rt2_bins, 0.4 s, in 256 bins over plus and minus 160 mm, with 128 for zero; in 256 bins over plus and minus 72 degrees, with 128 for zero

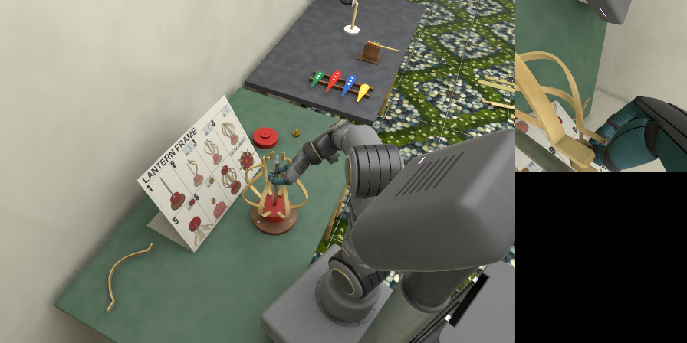R 395 -78 259, 79 24 -56, -38 92 -14, 0, tips 14 32 105, 16 45 105, 7 44 104. Base. Camera -56 413 1066, 46 -44 -77, -69 -72 0

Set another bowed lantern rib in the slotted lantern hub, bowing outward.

0 128 128 128 128 128 128 230 128 122 128 128 132 128 128 133 128 128 128 128
